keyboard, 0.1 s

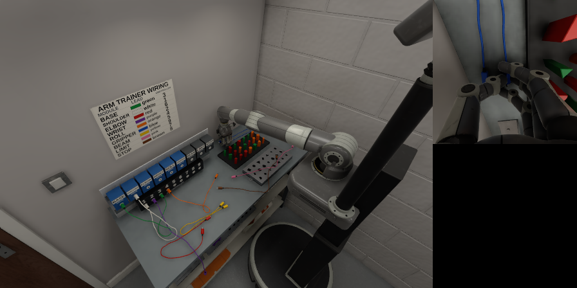R 41 1058 1185, 0 100 0, 53 0 -85, 5, tips 0 -7 171, 30 -4 172, 0 21 181, -30 -4 172. Base. Camera 1084, -1 67 74, 100 2 0

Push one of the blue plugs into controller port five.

> r7 x5 middle 0 -3 -1
